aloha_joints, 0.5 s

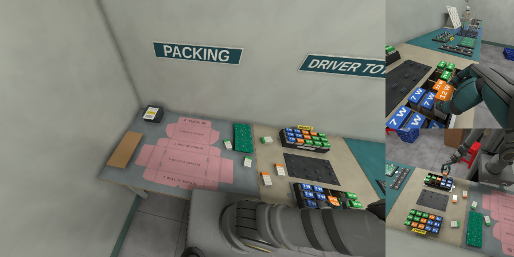R joints 97 26 9 130 -56 -28 80, 182 -414 116, 62 -1 -78, -9 -99 -6, 21, tips 12 16 105, 12 62 106, 5 36 57. Torso joints 540. Base. Camera 14 166 752, 62 7 -78, 12 -99 0
[1.701, 0.448, 0.153, 2.263, -0.978, -0.493, 1.396, 0.26, 0.012, 0.016, 0.105, 0.012, 0.062, 0.106, 0.005, 0.036, 0.057, 0.540, 0.000, 0.000, 0.000]

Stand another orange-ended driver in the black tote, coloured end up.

[1.641, 0.626, 0.093, 2.221, -0.808, -0.583, 1.198, 0.08, 0.013, 0.018, 0.105, 0.012, 0.060, 0.105, 0.005, 0.037, 0.056, 0.540, 0.000, 0.000, 0.000]
